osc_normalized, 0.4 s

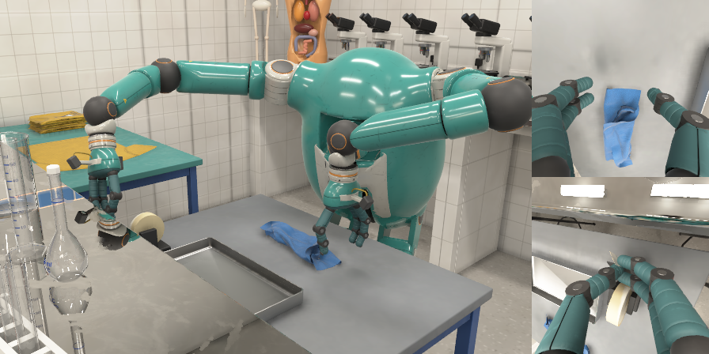R 618 -377 122, 31 30 -90, -10 -93 -34, 0, tips 0 -4 147, 12 4 148, -12 3 147. L 399 88 70, 0 0 -100, 87 -48 0, 70, tips 0 44 146, 12 -43 146, -12 -43 147. Base. Camera 1352 458 556, -82 -48 -31, -50 86 -1

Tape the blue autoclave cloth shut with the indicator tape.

[-0.143, 0.054, 0.146, 0.000, 0.000, 0.000, 0.99, 0.000, 0.000, 0.000, 0.000, 0.000, 0.000, 0.000, 0.000, 0.000, 0.000, 0.000, 0.000, 0.000, 0.000, 0.000, -0.12, 0.000, 0.000, 0.000, 0.000, 0.000, 0.000, 0.000, 0.000, 0.000, 0.000, 0.000, 0.000]
